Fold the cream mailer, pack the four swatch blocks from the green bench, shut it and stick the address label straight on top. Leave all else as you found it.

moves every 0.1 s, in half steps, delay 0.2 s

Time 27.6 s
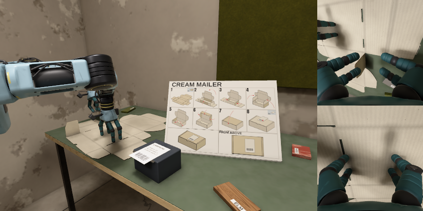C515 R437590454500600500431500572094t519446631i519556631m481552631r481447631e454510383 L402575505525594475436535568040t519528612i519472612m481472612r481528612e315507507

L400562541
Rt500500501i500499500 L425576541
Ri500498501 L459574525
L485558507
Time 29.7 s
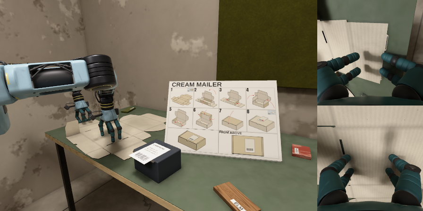C515 R436589454500600501431500572084t519449631i519549631m481546631r481451631e454510383 L384591510523594476435534568040t519529613i519472612m481472612r481529613e302513506

L508496491t500499499
Rm500506500 L510492490r500498499e502492499
L510490490t500498498r500498498
L511488491
Rt500500501 L509486493r500497498
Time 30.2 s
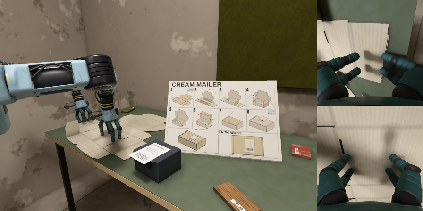C515 R437589454500600501431499572086t519449631i519551631m481547631r481451631e455510382 L384591510524594475435534568041t519529613i519472612m481472612r481530614e302513506

Ri500501500 L509484493t500498498
L511482491t500498498r500497498
L511482489t500498498
L513480487t500498498r500497498
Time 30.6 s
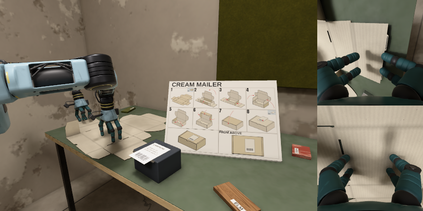C515 R437589454500600501431500572087t519448631i519551631m481548631r481450631e454510383 L385588509524594475435534568040t519528613i519472612m481472612r481529613e302511506

L516476485
L519468479
L529462472
L537458463
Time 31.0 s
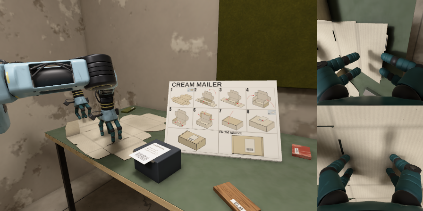C515 R437589454500600501431500572088t519447631i519551631m481548631r481449631e454510383 L385584509524594475435534568039t519528612i519472612m481472612r481528612e302511506

L545462454
L547468453t500501501r500500501e530482502
L536474461r500501501
L521484475r500502501
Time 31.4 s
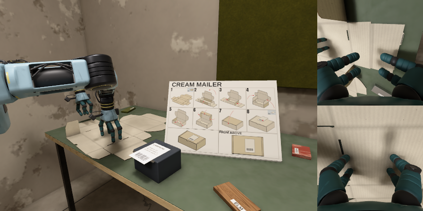C515 R437589454500600500431500572088t519448631i519552631m481549631r481450631e454510383 L391578503523594475436534568038t519526611i519472612m481472612r481526611e304509506

hold
hold
hold
hold
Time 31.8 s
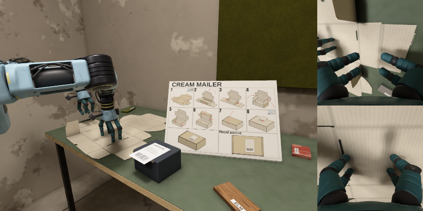C515 R437589454500600500431500572088t519448631i519552631m481549631r481450631e454510383 L395575499524594475436535568039t519528612i519472612m481472612r481528612e308506506

L477516526
L453534553
L435550569
L437560568
L451564551
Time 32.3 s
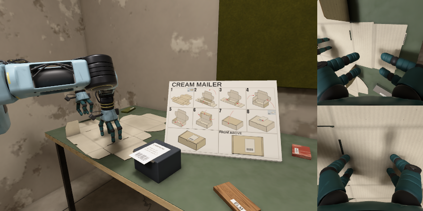C515 R437589454500600500431500572088t519448631i519552631m481549631r481449631e454510383 L388579506524594474436535568039t519528612i519472612m481472612r481528612e302509506

L471564531e493518501
L490552510e507512502
L505538496e512506503
L511520488
